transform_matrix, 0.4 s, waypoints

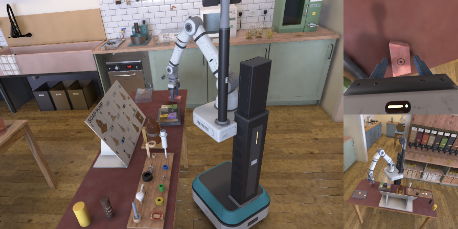R 488 149 41, 0 0 -100, 58 -81 0, 67. Base. Camera -957 899 850, 77 -38 -51, -49 -87 -9
matrix: 0.813 0.582 -0.004 0.488 0.582 -0.813 -0.001 0.149 -0.004 -0.001 -1.000 0.041; gripper: 0.067
base: 0.000 0.000 0.000

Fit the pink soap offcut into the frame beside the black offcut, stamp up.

gripper: 0.042
base: 0.000 0.000 0.001
